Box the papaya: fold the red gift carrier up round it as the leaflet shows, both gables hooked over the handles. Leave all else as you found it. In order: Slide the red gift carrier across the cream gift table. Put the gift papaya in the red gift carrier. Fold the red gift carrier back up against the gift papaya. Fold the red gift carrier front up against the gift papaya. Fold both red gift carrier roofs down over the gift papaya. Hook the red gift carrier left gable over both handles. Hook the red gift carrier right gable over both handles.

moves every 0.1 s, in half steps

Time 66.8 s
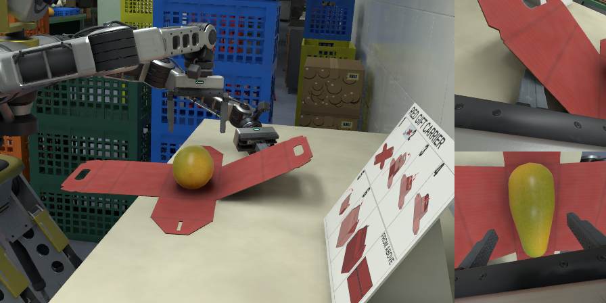C516 R487583574501599490401499486110e449532518 L535609603534536413407500464000e453564675

R508448468503464503500 L457454499525512507500
R508450468506464502500 L453448501523518506500
R508452468506464502500 L453450501521526506500
R506452467503464503500 L456456500516530505500
R507450469503464503500 L453460501515532504500
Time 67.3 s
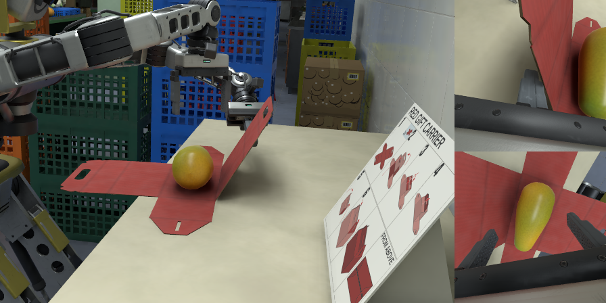C516 R489570566501600494411499454110e447527511 L523597603516554417402500482000e452549679

R507450469503464503500 L450466501514532501500
R507450469504464501500 L445470501514532501500
R507450469504464501500e486470486 L439478502514532501500e496470502
R507452469503464503500e483466489 L439484502510528500500e492474507
R507454469503466503500e485470493 L440488500506522499500
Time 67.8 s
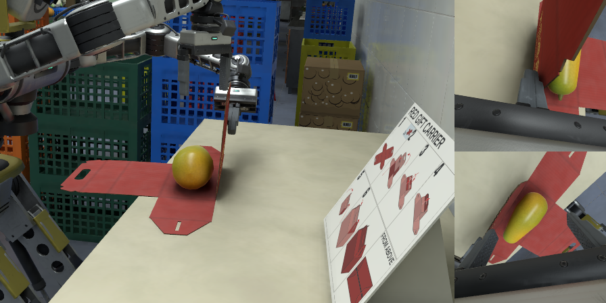C516 R491555557500600499434500425110e444521507 L507589603491564424401500512000e450541680

R503466477503474503500e488480496 L455494502503514500500
R502482488 L476498501
R501496498500496500500 L494500501
hold
hold
hold
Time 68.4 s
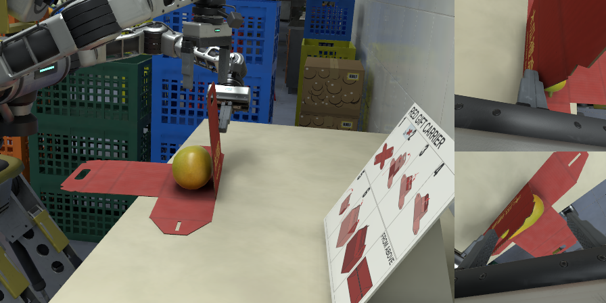C516 R492552555500600500441500419110e442518507 L502589603488565425401500516000e448541682

R493526499500502500500
R485552496500504500500
R481568495500504500500
R478570495500504500500 L501500506
R478564498 L512500530
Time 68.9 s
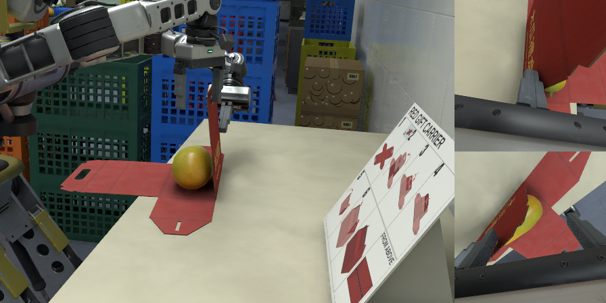C516 R488565554500600500439500421110e443524500 L502589604488565425401500516000e448541682

R482550500 L519502556
R490530502 L496508569
L458516564
L425524542500498500500
L406532514500496500500e428508557
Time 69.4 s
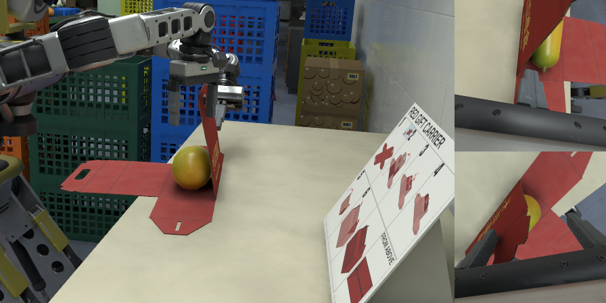C516 R486572554500600500438500421110e443527497 L496592618489564424401500515000e439544691

L399534500500494500500
L398534499499494502500
L396536501499496502500
L398536499502496501500
L398536499502496501500
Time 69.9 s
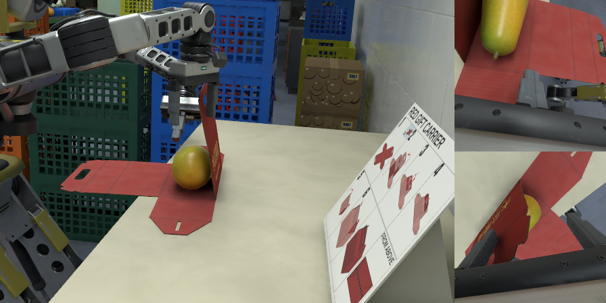C516 R486572554500600500438500421110e443526497 L472601618492564424401500511000e418549703

L399536500500496500500
L399536500500496500500
L400540499499496502500e413520512
L414556497499496502500e438510506
L435572494e480498502
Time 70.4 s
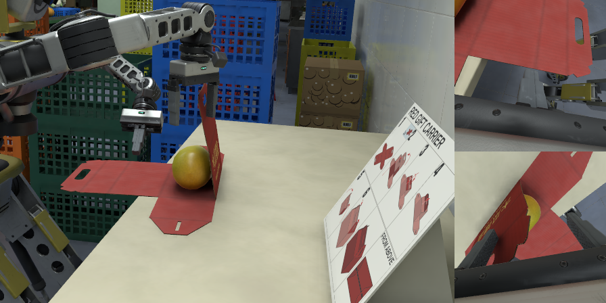C516 R486572554500600500438500421110e443526497 L445611618496564423400500506000e397554707

L464580484e535494498
L485572467
L495532452
R498500499 L496484445
L500436462
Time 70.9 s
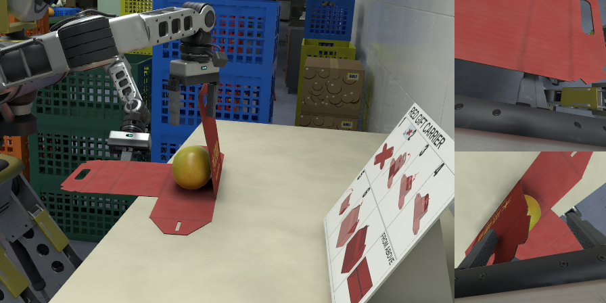C516 R486572554500600500439500421110e443526497 L438624608495564423400500506000e410554705

L510408485
L528398497501498498500
L547404497500496500500
L568414496500488500500
L585424494500478500500
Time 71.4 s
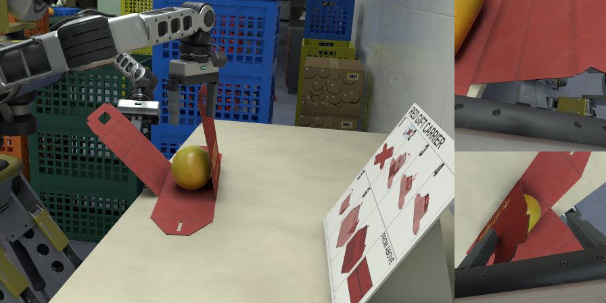C516 R486571554500600500439500421110e443526497 L445602606498565424400500503000e407552706

L595436494500472500500
L597450494498470499500
L589468495498478499500
R499500502500502500500 L575484497498486499500
R495500506500516500500 L545494498500492500500
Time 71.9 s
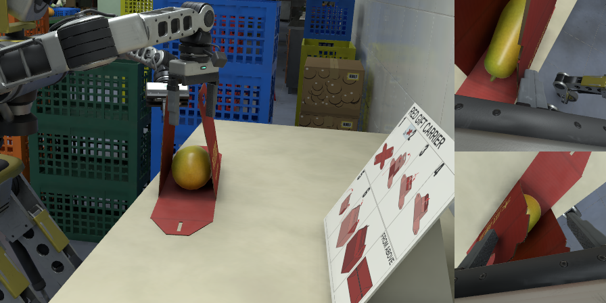C516 R486571554500600500438500422110e443526497 L470589605515565425402500481000e418549703

R490500510500530500500
R487500513500536500500
R487500516500538500500
R489500517500540500500
R490500515500536500500
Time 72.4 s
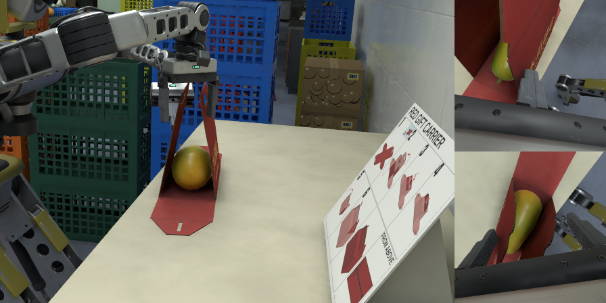C516 R483571557500600500416500445110e443525498 L472589605516565425402500479000e419548702

R494500508500522500500
R497500503
hold
hold
R502500507502514501500 L489500527
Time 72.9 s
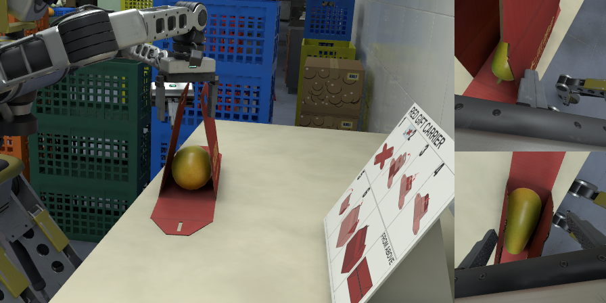C516 R482572559500600500411500454110e443524499 L472589605516565425402500479000e419548703

R504500511502528501500e500490513 L481500552498502499540
R503500515500534500500 L503500559493508499540
R505502517498534499500 L536500550490514500540
R510502516500534500500 L561500526484522500536
R510502516500534500500 L567500500480528499500
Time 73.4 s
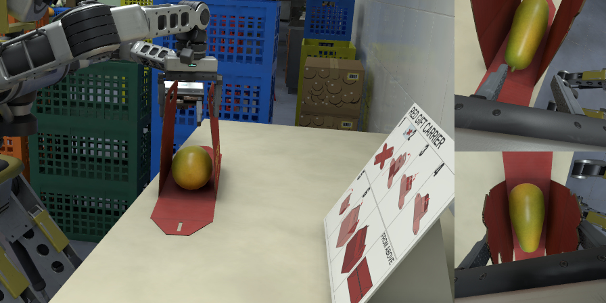C516 R483571562500600500402500482110e443522503 L477589617509559420401499489069e415550704

R510502516500534500500 L560506477481526498500
R509504515500532500500 L545514464487518497500e569500466
R505504509502520501500 L524524455494510498500e553500473
R502504504502506501460 L507528454498502499512e534502481
R500502500500500500490 L499518466e519502490
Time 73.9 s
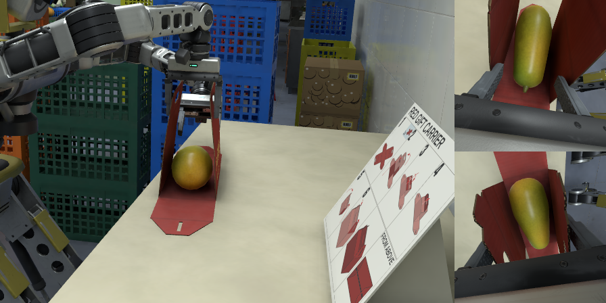C516 R485572565500600500400500503096e444521506 L487593607497550414400500504081e431550697

R498504499500500500490 L499508486
R500504500500500500490 L500502497500500500500
R500502500500500500490
R500502500500500500490
R500502500500500500490
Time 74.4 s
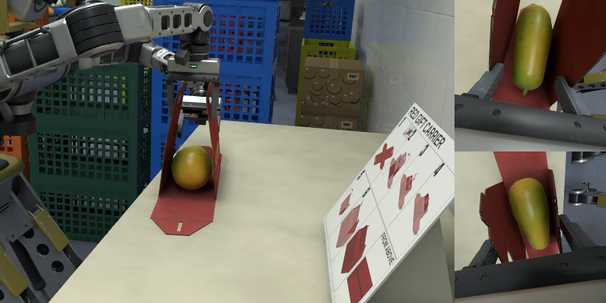C516 R485572565500600500400500503078e444522506 L486594605497550414400500503081e432550696

R500502500500500500490
R500500500499500502490
R500502500499500502490
R500504500500500500490
R500508500500498500490
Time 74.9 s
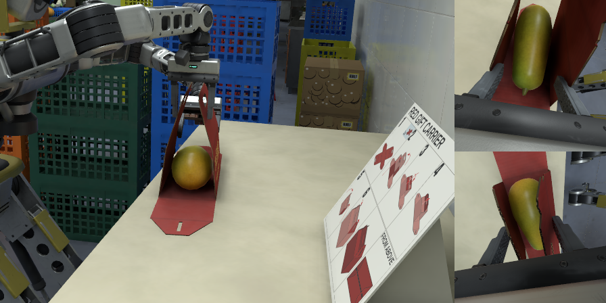C516 R485573565500600500400500503058e444522506 L486594605497550414400500503080e432550696

R500516500500498500490
R500524500500500500490
R500534500500500500490
R501544498500500500490
R501554498499500502490
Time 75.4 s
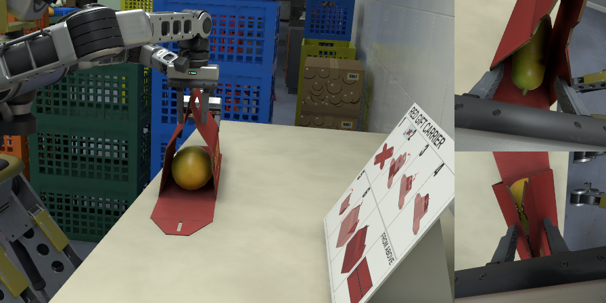C516 R485577565501600501400501503041e445523505 L486594605497550414400500503080e433550696

R500562497500500503490
R498562499500500503490
R498558499499500504490
R498550499497500503484
R500534497
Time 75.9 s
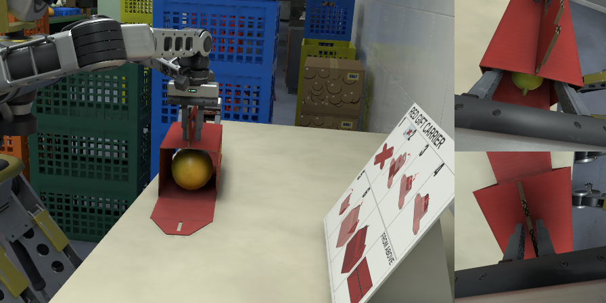C516 R485586565500600500400500503018e446528505 L487594605497550414400500503081e432550696

R498516499
hold
hold
R501510498500500500482 L500502500500500500488
hold
hold
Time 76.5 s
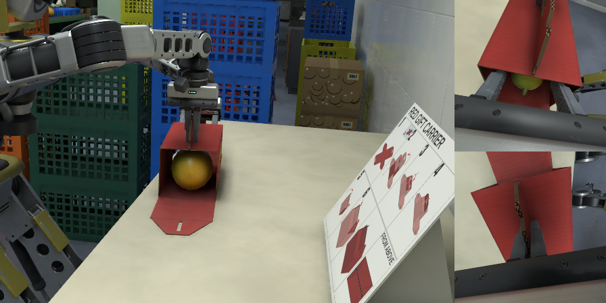C516 R485586565501600500400501503004e446528504 L486594605497550414400500503069e432550696

R498508499 L501500498
L502498504
L503484528
R498508499500498503500 L500468554500500500540
R498508499500492503500 L485464573496494499500
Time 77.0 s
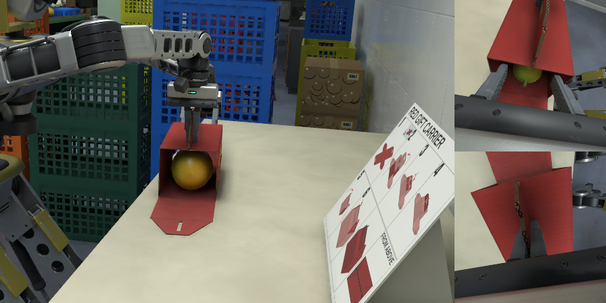C516 R485586565500600500400500503004e446528504 L486590613498550413400500503069e429550698

R498508499500482500500 L468468580491488498500
R498508499500472500500 L448476579487484500500
R496508499500464500500 L438482573484482500500
R496508499500462500500 L433486569484480497500
R496508499500462500500 L432488571484478497500e367514508
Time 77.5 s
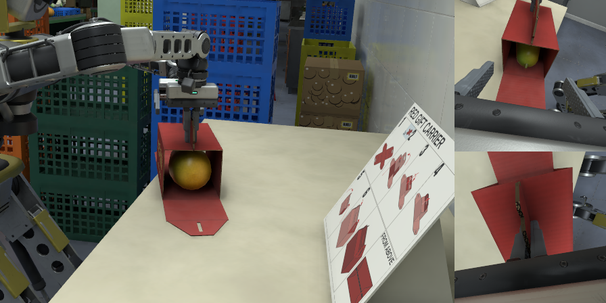C516 R484587565501600500402501482004e446529503 L473584632512540409401501488109e400551707

R497508500499466502500 L432488571483478499500e368518498
R497508500499474502500 L435486571483480499500
R497508500500484500500 L442488561486482499500
L454490550488486498500
L474496528493492499500
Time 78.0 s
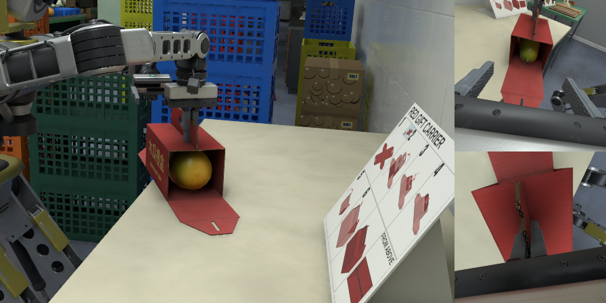C516 R484587565501600500406501466004e446530503 L457581649530527408405500469109e370554704

L492500509
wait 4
L502500501
hold
hold
hold
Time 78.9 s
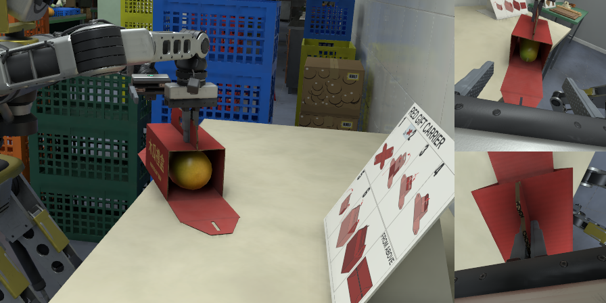C516 R484587565501600500406501466004e446530503 L456581650530526408405500468109e368555703

R498510499499500502500 L497534510504500501460
R498512499499504502500 L494570521506500502460
L491594526507500503460
L490600528507500503460e515510504
L490606525509500502460e519514505
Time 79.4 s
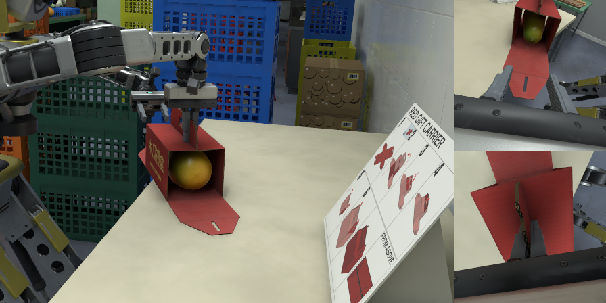C516 R484587565500600500405500468004e446530503 L454598655530531410405500468040e370555704

L492606519507500501480e528514507
L500600500506500502500
L508582478e557498513
L518536450e560480512
L523486431e539470509
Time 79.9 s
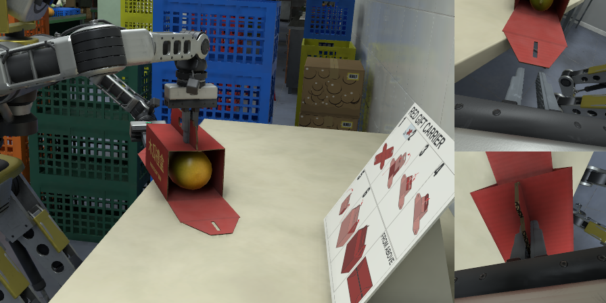C516 R484587565500600500405500468004e446530503 L455620652529534411405500469020e383556707

L517436444e499474502
L510408469
L510398475
L515400463
L519408448497500500500
